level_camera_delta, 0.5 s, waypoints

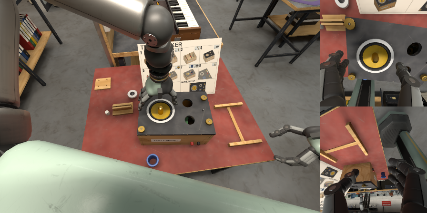R 430 509 147, -57 82 7, -12 0 -99, 70, tips 0 -45 145, 23 44 147, 0 43 147, -23 43 147. L -4 466 311, -1 100 0, 100 1 6, 115, tips 0 65 148, 23 -78 145, 0 -68 148, -23 -77 145. Base. Camera 1473, 0 85 53, 100 0 0

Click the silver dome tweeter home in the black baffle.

R500500500500500500501t500500500i500500500m500500500r500501500 L491499506500494500504t500500497i500509501m500498498r500509501 B500500500
